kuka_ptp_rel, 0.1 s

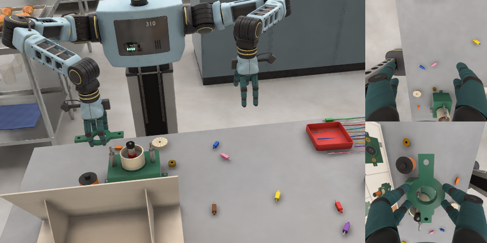R joints 115 36 -117 96 -71 77 52, 496 -155 184, 1 1 -100, -100 -1 -1, 61, tips 19 -38 131, 19 39 131, -19 38 131, -19 -38 131. L joints 135 75 -124 115 -76 93 38, 409 330 236, 0 0 -100, 100 0 0, 112, tips 19 66 131, 19 -66 131, -19 -66 131, -19 66 131. Torso joints 688. Base. Camera 1477 76 885, -82 3 -57, 8 99 -6

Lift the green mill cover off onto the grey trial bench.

R: PTP_REL {A1 -0.36, A2 2.76, A3 -1.96, A4 1.60, A5 -1.71, A6 -1.64, A7 -1.16}
R: GRIP(45.9)
